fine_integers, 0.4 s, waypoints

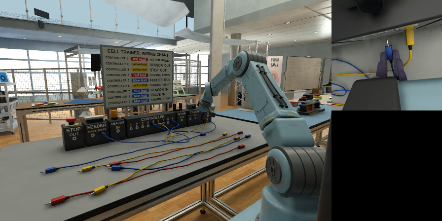R 685 -285 59, 44 0 -90, 0 -100 0, 13. Base. Camera -112 507 293, 81 -56 -17, -57 -82 -1
68543,-28483,5943,-30587,33,-7122,1268,0,0,0

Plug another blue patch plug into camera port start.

69313,-28545,5881,-30616,35,-6886,0,-2,-3,0
